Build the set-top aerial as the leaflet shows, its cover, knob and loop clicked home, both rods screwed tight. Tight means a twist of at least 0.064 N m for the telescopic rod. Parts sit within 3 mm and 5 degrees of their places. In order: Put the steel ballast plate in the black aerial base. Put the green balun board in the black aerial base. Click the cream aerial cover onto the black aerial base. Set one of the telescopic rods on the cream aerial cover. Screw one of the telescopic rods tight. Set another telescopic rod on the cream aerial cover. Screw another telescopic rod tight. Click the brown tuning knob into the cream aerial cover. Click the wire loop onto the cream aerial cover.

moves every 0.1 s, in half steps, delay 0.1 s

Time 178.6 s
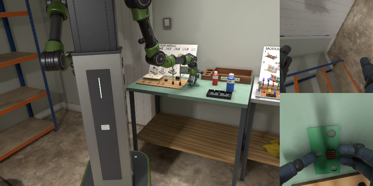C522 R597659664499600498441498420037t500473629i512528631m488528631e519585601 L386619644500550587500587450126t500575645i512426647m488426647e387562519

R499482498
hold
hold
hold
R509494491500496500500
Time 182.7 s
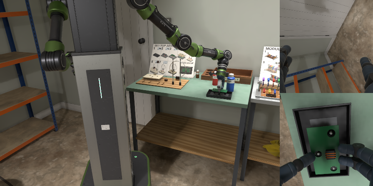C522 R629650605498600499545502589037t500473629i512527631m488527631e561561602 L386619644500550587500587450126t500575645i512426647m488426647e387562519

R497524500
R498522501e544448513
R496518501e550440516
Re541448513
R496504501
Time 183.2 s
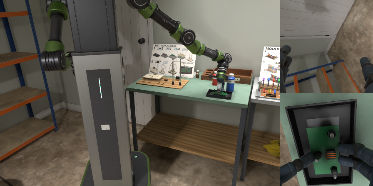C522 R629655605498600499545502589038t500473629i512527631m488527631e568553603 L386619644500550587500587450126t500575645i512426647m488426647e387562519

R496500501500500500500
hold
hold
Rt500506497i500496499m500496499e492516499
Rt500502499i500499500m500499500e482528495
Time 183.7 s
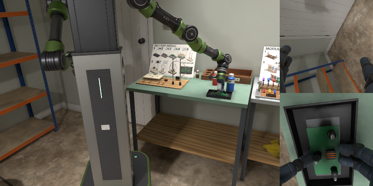C522 R629656605498600499545502589038t500473629i512527631m488527631e570549604 L386619644500550587500587450126t500575645i512426647m488426647e387562519

R498490501t500499500i500501500m500501500
R500478500t500498500i500502500m500502500
R500458500t500496500i500504500m500504500
R497442500i500504500m500504500
R494442499
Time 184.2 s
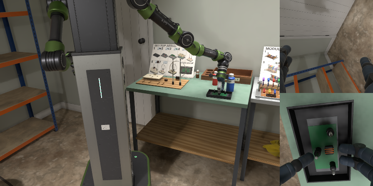C522 R630652606498600499545502589043t500470629i512530631m488530631e564557602 L386619644500550587500587450126t500575645i512426647m488426647e387562519

R496454498
R496472498t500499501
hold
hold
hold
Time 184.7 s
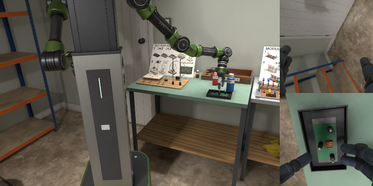C522 R629645605498600499545502589047t500467630i512532631m488532631e558564601 L386619644500550587500587450126t500575645i512426647m488426647e387562519

hold
Rt500498502i500501502m500501502
Rt500488510i500510509m500510509
Rt500473516i500526515m500526515
Rt500465514i500532514m500532514
Rt500471506i500527507m500527507
Rt500484501
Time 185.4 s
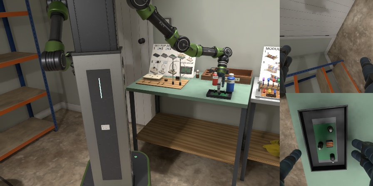C522 R629645605498600499545502589107t500437646i512561647m488561647e558564601 L386619644500550587500587450126t500575645i512426647m488426647e387562519

Rt500492499i500509499m500509499
hold
hold
R494494509500494500500
R488488521500488500500
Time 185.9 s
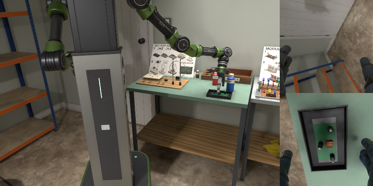C522 R629645605498600499545502589126t500424645i512574646m488573646e558564601 L386619644500550587500587450126t500575645i512426647m488426647e387562519

R478478542500474500500
R469468564500460500500
R455458586500440500500
R444450601500426500500
R438446610500414500500
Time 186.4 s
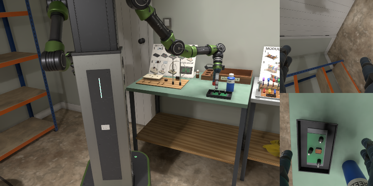C522 R624639617498600499520502598126t500424645i512574646m488574646e550569604 L386619644500550587500587450126t500575645i512426647m488426647e387562519

R433446613500408500500
R432448615500406500500
R428454617503404500500
R427460618503404500500
R424468617503404500500
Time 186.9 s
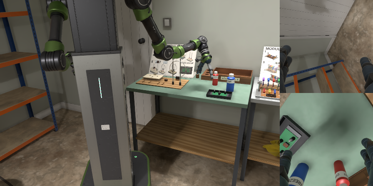C522 R610629641500600498455501589126t500424645i512574646m488574646e533578609 L386619644500550587500587450126t500575645i512426647m488426647e387562519

R421474617500406500500
R420480615501406502500
R416486613501408502500
R412492611503410500500
R408496609503412500500
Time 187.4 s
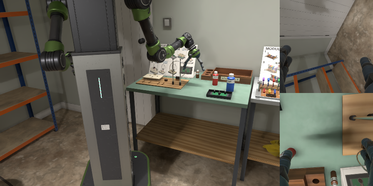C522 R594624666500600498409500541126t500424645i512574646m488574646e522581611 L386619644500550587500587450126t500575645i512426647m488426647e387562519

R404500607503412500500
R400506600501416502500
R397508597503418500500
R391512592504422502500
R386516585502424503500
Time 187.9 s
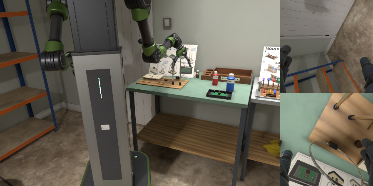C522 R574625688500600499402500480126t500424645i512574646m488574646e514583612 L386619644500550587500587450126t500575645i512426647m488426647e387562519

R381520577501428502500
R379522571501432502500
R376524563501438502500
R372526558502442503500
R370530552501446502500
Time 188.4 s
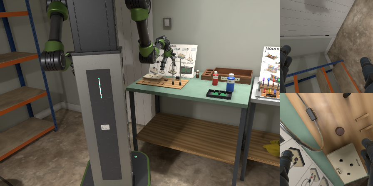C522 R550630704500600499424499435126t500424645i512574646m488574646e507584613 L386619644500550587500587450126t500575645i512426647m488426647e387562519

R371532547501450502500
R380532541501458502500
R392528535501466502500
R417522524501476502500
R441514517501484502500
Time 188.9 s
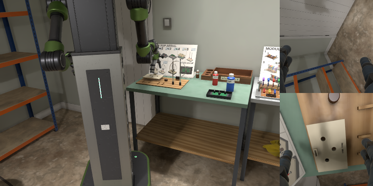C522 R525636714500600499449499414126t500424645i512574646m488574646e502584614 L385619644500550587500587450126t500575645i512426647m488426647e387562519

R469508508
hold
hold
hold
hold
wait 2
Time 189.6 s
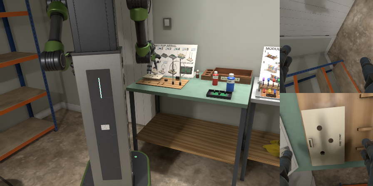C522 R519638716500600499453499412126t500424645i512574646m488574646e500584615 L385619644500550587500587450126t500575645i512426647m488426647e387562519

hold
R500498497
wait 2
R500512497t500506500i500494500m500494500
R502528499
R502552499i500495500m500495500
R502566499t500504500i500495500m500495500
R499564498t500505500i500495500m500495500
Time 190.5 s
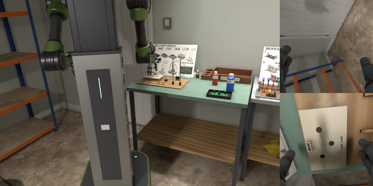C522 R519643716500600499453499412120t500430646i512567647m488567647e500584615 L385619644500550587500587450126t500575645i512426647m488426647e387562519

R499550498i500495500m500495500
R499530498501500502500t500504500i500496500m500495500
Rt500504500i500495500m500495500
Rt500504500m500495500
Rt500504500i500495500m500495500
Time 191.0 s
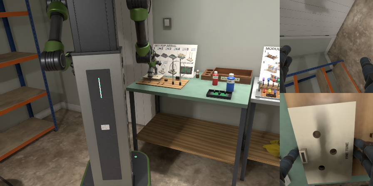C522 R519652716499600499453499412105t500437646i512560647m488559647e500583616 L385619644500550587500587450126t500575645i512426647m488426647e387562519

Rt500504500i500495500m500495500
Rt500504500i500495500m500495500
Rt500501500i500495500m500499500
Rt500507501i500494501m500494501
Rt500526500i500482500m500481500
Rt500543495i500469498m500468498
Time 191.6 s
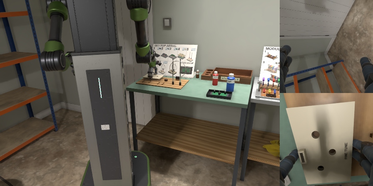C522 R519652716499600499453499412096t500441646i512554647m488554647e500583616 L385619644500550587500587450126t500575645i512426647m488426647e387562519

R499490498t500547493i500464497m500464497
R499478498t500547492i500462496m500461496
R496460491502506499500t500546492m500461495
R491444477504518499500
R484440453509540499500
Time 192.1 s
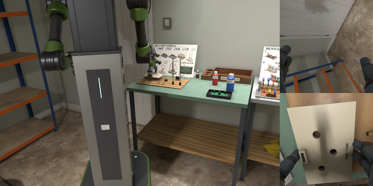C522 R519648715499600499451499413093t500444645i512554647m488554647e500584615 L386619644500550587500587450126t500575645i512426647m488426647e387562519

R479446422516566501500
R477462399520590503500
R481476383525604507500
R490488382526614509500
R501498384526616513500
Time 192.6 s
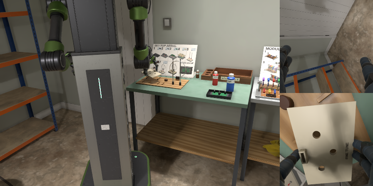C522 R515639698500599513413506451093t500444645i512554647m488554647e497588598 L385619644500550587500587450126t500575645i512426647m488426647e387562519

R509504388526618516500
R515508394524618520500
R521510397523618523500
R527512400523616525500
R531514402522616528500
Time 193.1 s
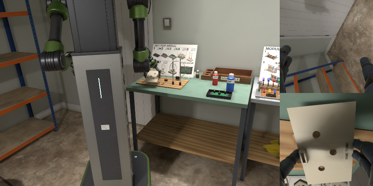C522 R517640676505595530406495533093t500444645i512554647m488554647e496589580 L385619644500550587500587450126t500575645i512426647m488426647e387562519

R536514406522616528500
R541514410521616529500
R545514412521614529500
R550512415520614532500
R553510419519614531500
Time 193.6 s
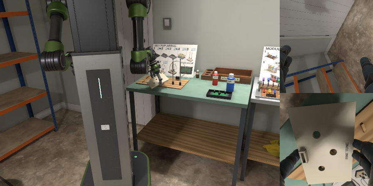C522 R525643657515591538464469588093t500444645i512554647m488554647e493587568 L385619644500550587500587450126t500575645i512426647m488426647e387562519

R558508422519616531500
R563508426518616529500
R568508430520616528500
R572506432520616528500
R576506434520616528500
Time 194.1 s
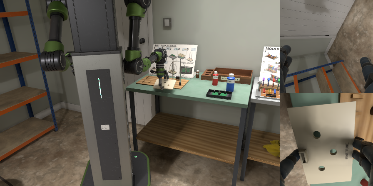C522 R538645641526590534547457577093t500444645i512554647m488554647e484586565 L385619644500550587500587450126t500575645i512426647m488426647e387562519

R579502439520616528500
R586500442517616527500
R590498444517614527500
R596498445517614527500
R600496447517614527500
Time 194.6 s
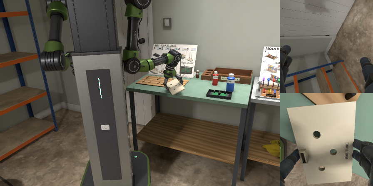C522 R556645628531592522594466509093t500444645i512554647m488554647e479587574 L385619644500550587500587450126t500575645i512426647m488426647e387562519

R606494449517616527500
R611490453517616527500
R617488454514616527500
R624486457514616527500
R631484456512616528500
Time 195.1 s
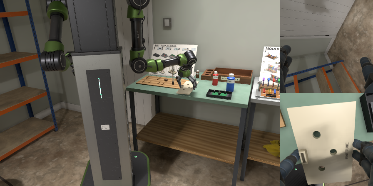C522 R579644617525596509572488431093t500444645i512554647m488554647e491589583 L386619644500550587500587450126t500575645i512426647m488426647e387562519

R636482460511614526500
R640478462508612526500
R642478466506608523500
R642480468503600522500
R637484472501590519500
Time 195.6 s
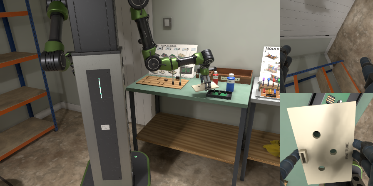C522 R607641609509600501500502400093t500444645i512554647m488554647e513587585 L386619644500550587500587450126t500575645i512426647m488426647e387562519

R621492478499574516500
R596508484498554511500
R562522491499534506500
R531532495498518501500
R509528499
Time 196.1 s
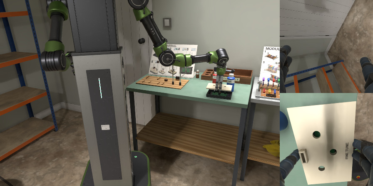C522 R629642604498600500456499410093t500444645i512554647m488554647e535581586 L386619644500550587500587450126t500575645i512426647m488426647e387562519

hold
R498506501
hold
hold
hold
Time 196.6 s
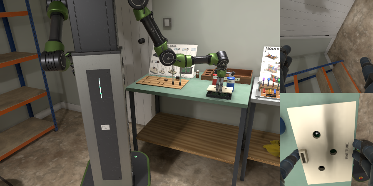C522 R629645604499600500455499411093t500444645i512554647m488554647e536580586 L386619644500550587500587450126t500575645i512426647m488426647e387562519

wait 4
R497498502
hold
hold
hold
R500506500
R501514502
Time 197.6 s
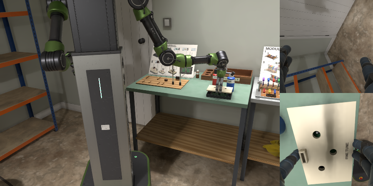C522 R629645605499600499455499411093t500444645i512554647m488554647e536580586 L386619644500550587500587450126t500575645i512426647m488426647e387562519

R500520503
R498522501
R497522500
R497520500
hold
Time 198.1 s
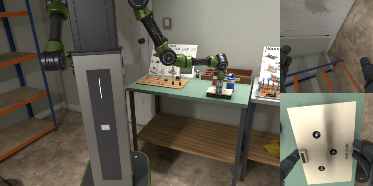C522 R629650605499600500455499411093t500444645i512554647m488554647e537580586 L386619644500550587500587450126t500575645i512426647m488426647e387562519

hold
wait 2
R498504501
R500510500
R500516500
R497522500
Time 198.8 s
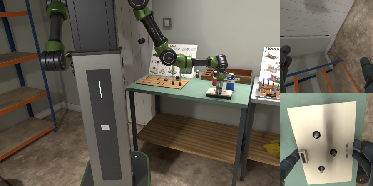C522 R629651605499600499455499411093t500445645i512555646m488554646e537580586 L386619644500550587500587450126t500575645i512426647m488426647e387562519

R497526500
R497530500
R497530500
hold
hold
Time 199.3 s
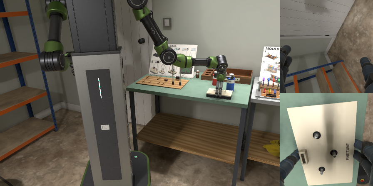C522 R629652605500600499455499411093t500445645i512555646m488555646e538579586 L385619643500550587500587450126t500575645i512426647m488426647e387562519

hold
R497522500
R497514500
R497506500
R497498500
R497492500
R497488500
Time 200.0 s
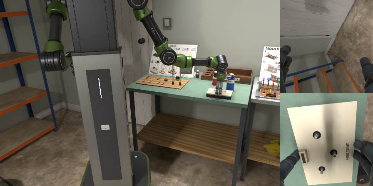C522 R629652605499600499455498411093t500445645i512555646m488555646e537580586 L385619644500550587500587450126t500575645i512426647m488426647e387562519

R497486500
hold
hold
hold
hold
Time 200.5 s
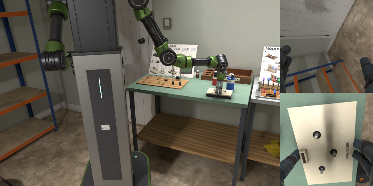C522 R629650605499600499455499411093t500445645i512555646m488555646e537580586 L386619644500550587500587450126t500575645i512426647m488426647e387562519

hold
R500498500
R500500500
hold
R497500500
R497498500
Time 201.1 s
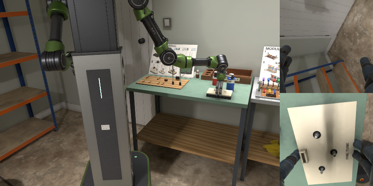C522 R629651605499600499455499411093t500445645i512555646m488555646e537580586 L386619644500550587500587450126t500575645i512426647m488426647e387562519

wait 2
Rt500535497i500471499m500470499
Rt500512501i500490501m500490501
R497486500t500499500i500501500m500501500
R497474500t500498500i500502500m500502500
R498454501t500497500i500503500m500503500
R497442500t500497500i500504500m500504500
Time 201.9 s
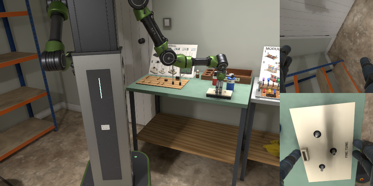C522 R629649605499600499455499411097t500443645i512557646m488557646e536580586 L386619644500550587500587450126t500575645i512426647m488426647e387562519

R497446500t500490500i500510500m500509500
R499456498i500507500
R500474500m500505500
R500486500
hold
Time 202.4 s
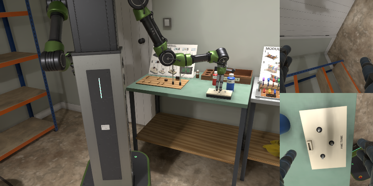C522 R629640605499600500455499411116t500433645i512566647m488566646e536580586 L386619644500550587500587450126t500575645i512426647m488426647e387562519

hold
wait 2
R497492500 L497494500
R498482501e503484500 L497484500e500484500
R498468501e503468500 L497468500e500468500
R500452500e503452500 L498454501e498454501
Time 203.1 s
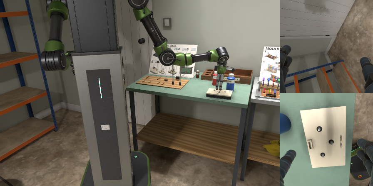C522 R629638605499600499455499411116t500432645i512566647m488566646e536580586 L386618644500550587500587450126t500575645i512426647m488426647e387562519

R499440498e503446500 L498444501e497448500
R499432498e502444499 L498436501e499444498
R497434500e503444500 L497438500e499444498
R497440500e501444502 L497442500e499444498
R497442500e503444500 L497442500e499444498
